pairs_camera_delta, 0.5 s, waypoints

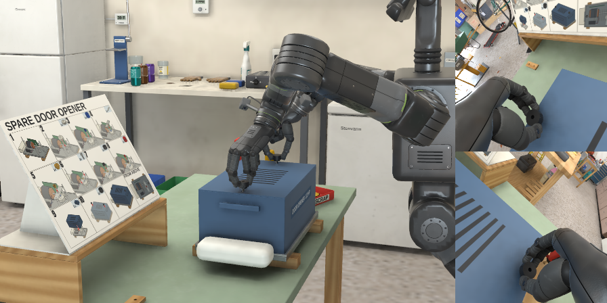R 138 10 1875, 0 98 22, -97 -5 22, 18, tips 15 30 124, 24 62 125, 6 64 125, -10 42 56, -22 42 51. L 39 71 1602, 1 98 22, 73 -15 67, 18, tips 15 -31 124, 24 -64 125, 6 -64 125, -10 -42 56, -22 -41 51. Base. Camera 630, 0 -98 -22

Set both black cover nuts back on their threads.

R: position x=+1 y=+7 z=+2 rotation rx=-0.1 ry=+26.7 rz=+5.6 grip=-15 thumb thumb_x=+3 thumb_y=+26 thumb_z=-11 index index_x=-2 index_y=-13 index_z=-4 middle middle_x=-1 middle_y=-14 middle_z=-6 ring ring_x=+0 ring_y=+0 ring_z=+0 little little_x=+0 little_y=+0 little_z=+0 | L: position x=+0 y=+6 z=+2 rotation rx=+0.5 ry=+28.0 rz=+6.2 grip=-15 thumb thumb_x=+2 thumb_y=-25 thumb_z=-10 index index_x=-2 index_y=+13 index_z=-4 middle middle_x=-1 middle_y=+12 middle_z=-5 ring ring_x=+0 ring_y=+0 ring_z=+0 little little_x=+1 little_y=+1 little_z=+1 | base forward=+0 left=+0 turn_left=+0.0
